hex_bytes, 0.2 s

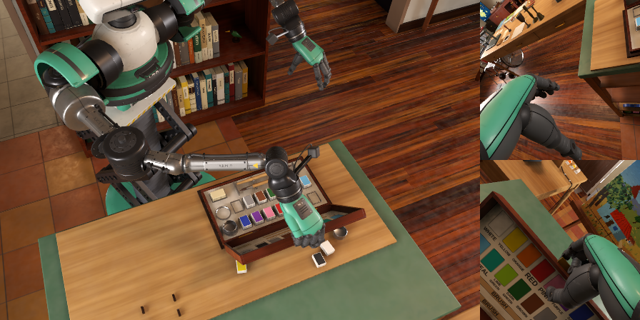R 156 923 489, -1 100 0, 64 0 -77, 26, tips 15 18 124, 15 75 125, 6 43 74, -10 40 66, -21 39 59. L 213 927 1048, 1 100 0, -82 1 57, 96, tips 15 12 123, 21 -106 124, 4 -106 125, -13 -107 122, -28 -104 102. Base. Camera 1075, 0 79 61, 100 0 0

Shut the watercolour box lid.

8267777D1800800800BA2800800800800800800800800800800800800800800800800800800800800800000800800800800800800800800800800800800800800800800800800
